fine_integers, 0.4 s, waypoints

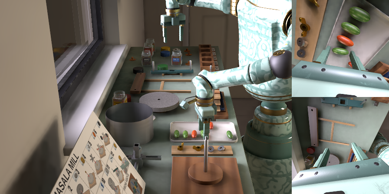R 399 -302 250, 0 1 -100, -100 1 0, 71. L 482 244 26, 0 -1 -100, -17 -99 1, 61. Base. Camera 1072 1487 774, -26 -88 -40, -95 29 -4
39929,-30227,25026,-22078,22221,83,7057,48238,24417,2581,31200,-2707,7,6144,0,0,0

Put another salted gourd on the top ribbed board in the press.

39925,-30228,25022,-22077,22222,86,7056,48179,24408,2542,31188,-2849,14,5844,0,13,1
